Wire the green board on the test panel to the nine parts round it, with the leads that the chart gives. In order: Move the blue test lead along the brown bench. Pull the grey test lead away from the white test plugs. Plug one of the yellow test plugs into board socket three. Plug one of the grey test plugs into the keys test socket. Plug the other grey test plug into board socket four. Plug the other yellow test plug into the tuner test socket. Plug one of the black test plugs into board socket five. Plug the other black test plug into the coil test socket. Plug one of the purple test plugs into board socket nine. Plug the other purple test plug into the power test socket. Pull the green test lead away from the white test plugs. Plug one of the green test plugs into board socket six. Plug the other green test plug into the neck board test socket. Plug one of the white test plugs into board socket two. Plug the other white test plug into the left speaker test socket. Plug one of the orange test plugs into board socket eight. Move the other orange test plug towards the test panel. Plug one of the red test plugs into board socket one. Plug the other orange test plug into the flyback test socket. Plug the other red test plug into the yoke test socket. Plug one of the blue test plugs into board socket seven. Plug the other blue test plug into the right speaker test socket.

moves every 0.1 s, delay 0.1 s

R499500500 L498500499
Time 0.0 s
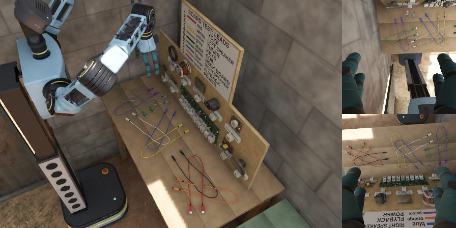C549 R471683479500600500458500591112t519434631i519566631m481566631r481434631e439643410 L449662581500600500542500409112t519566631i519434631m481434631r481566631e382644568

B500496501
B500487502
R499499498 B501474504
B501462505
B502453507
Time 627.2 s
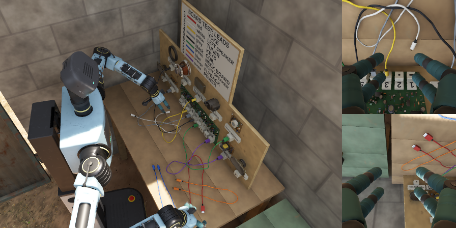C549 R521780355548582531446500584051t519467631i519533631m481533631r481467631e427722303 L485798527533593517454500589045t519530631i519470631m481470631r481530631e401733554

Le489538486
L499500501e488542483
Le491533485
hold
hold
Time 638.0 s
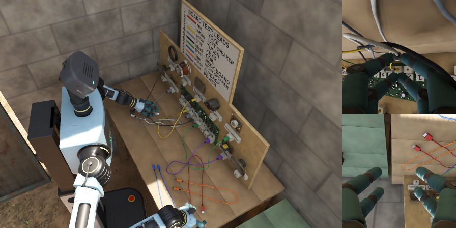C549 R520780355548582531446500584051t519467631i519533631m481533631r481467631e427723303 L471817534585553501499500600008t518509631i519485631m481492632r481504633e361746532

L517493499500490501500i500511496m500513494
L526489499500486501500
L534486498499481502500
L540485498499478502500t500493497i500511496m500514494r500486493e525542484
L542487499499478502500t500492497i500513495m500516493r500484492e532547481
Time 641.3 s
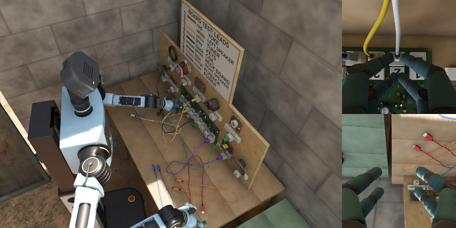C549 R521780355548582531446500584051t519467631i519533631m481533631r481467631e427722303 L508811540574554540452500588007t518509631i519486631m481493632r481504633e391776521

L503500502
L502500502
hold
L501499502
hold
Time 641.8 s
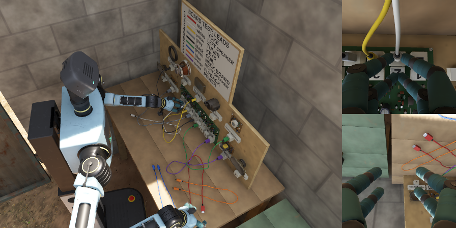C549 R521780355548582531446500584051t519467631i519533631m481533631r481467631e427722303 L510811541574554540452500588007t518509631i519486631m481493632r481504633e393776521

Lt500493497i500511496m500514494r500486493
Lt500492497i500513495m500516493r500484492
Lt500491496i500515494m500518491r500482490
Lt500490495i500517493m500519490r500480489
Lt500488495i500519492m500521489r500478488
Lt500488494i500521490m500523487r500477486
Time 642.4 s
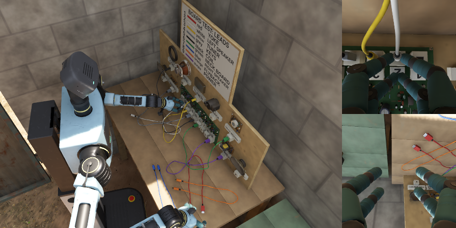C549 R521780354548582531446500584051t519467631i519533631m481533631r481467631e427722303 L510811541574554540452500588007t518509631i519486631m481493632r481504633e393776521

L501500501
hold
hold
L501500502
hold
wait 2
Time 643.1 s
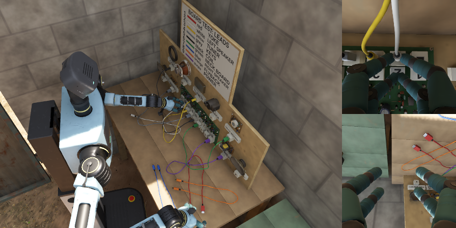C549 R520780354548582531446500584051t519467631i519533631m481533631r481467631e427722303 L510811541574554540452500588006t518508630i519486631m481493632r481503632e393776521

hold
L501500502
L502500502
hold
L502500502
L502500502
L502500503
L503500503
hold
L503500503
hold
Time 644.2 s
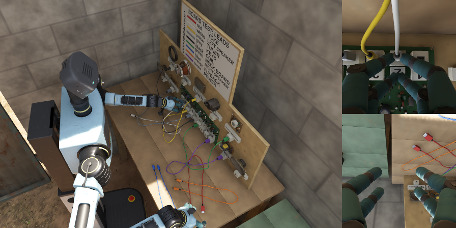C549 R520780354548582531446500584051t519467631i519533631m481533631r481467631e427722303 L511811541574554540452500588006t518508630i519486631m481493632r481503632e394776522

hold
L503500503
hold
hold
L503500503
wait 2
L501501502t500494498i500511496m500512495r500488494
L499501501t500500501i500499500m500499500r500499500
Lt500502500i500498500m500498500r500502500
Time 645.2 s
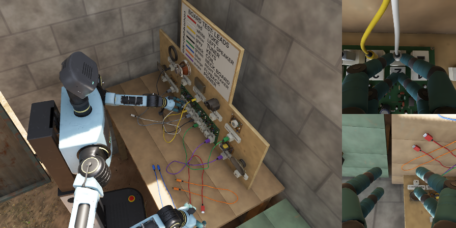C549 R520780354548582531446500584051t519467631i519533631m481533631r481467631e427722303 L511811541574554540452500588006t519509630i519486631m481493632r481504633e394776522

L499501501t500504500i500496500m500496500r500504500
L498501499t500509500i500492500m500489499r500513499
L497502498t500509500i500492500m500491499r500513499
L496502497500501500500t500504500i500497500r500510499
L496503497i500503500m500498499r500504499
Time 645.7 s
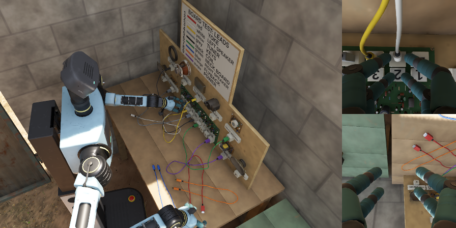C549 R521780355548582531446500584051t519467631i519533631m481533631r481467631e427722303 L511811541574554540452500588022t519517631i519479631m481484632r481514632e394776521

hold
hold
Li500502500
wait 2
L499500500t500496501i500505500m500505500r500494500
L500500500
